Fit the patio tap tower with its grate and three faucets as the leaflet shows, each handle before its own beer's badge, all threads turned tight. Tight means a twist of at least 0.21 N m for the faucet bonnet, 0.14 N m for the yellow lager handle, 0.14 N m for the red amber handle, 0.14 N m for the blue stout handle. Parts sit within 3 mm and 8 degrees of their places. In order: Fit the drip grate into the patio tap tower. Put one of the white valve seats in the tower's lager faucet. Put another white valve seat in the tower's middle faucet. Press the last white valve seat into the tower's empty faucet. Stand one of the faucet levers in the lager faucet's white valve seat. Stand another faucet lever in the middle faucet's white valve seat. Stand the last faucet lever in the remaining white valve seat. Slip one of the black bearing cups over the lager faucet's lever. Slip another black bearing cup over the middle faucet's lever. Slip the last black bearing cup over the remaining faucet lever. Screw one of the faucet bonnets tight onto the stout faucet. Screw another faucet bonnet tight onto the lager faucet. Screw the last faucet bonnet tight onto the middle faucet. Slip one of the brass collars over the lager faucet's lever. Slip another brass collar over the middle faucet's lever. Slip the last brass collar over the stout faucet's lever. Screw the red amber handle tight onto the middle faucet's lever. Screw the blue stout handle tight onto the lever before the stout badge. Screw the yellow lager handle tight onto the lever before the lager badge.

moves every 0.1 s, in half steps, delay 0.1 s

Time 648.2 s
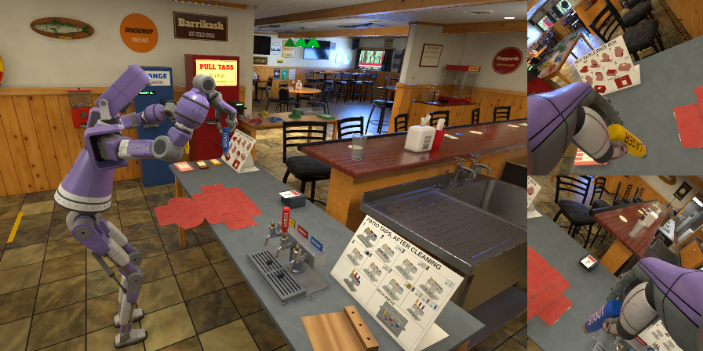C522 R466574570500600500579501561022t515526624i524563625m505563625r490543555e413587537 L385632737500600499439500421022t514472624i524435625m506435625r490457555e299606733

B503484500
B503482500
B504479500
B504478501
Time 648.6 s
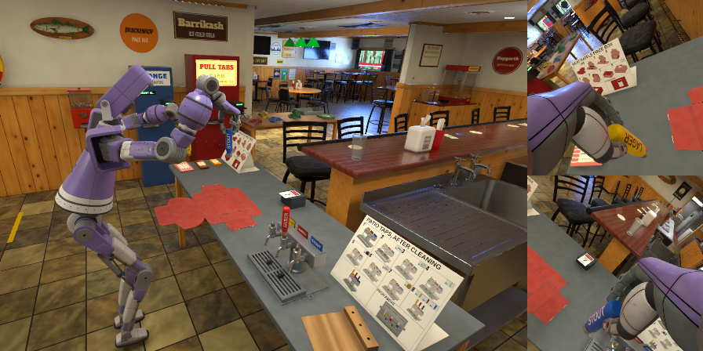C522 R471574565500600499579501561022t514526624i524563625m505563625r490543555e417587532 L389632732500600499439500421022t514472624i524435625m506435625r490457555e303606728

B505477500
Lt502479494 B505475500
B506473500
B506472501
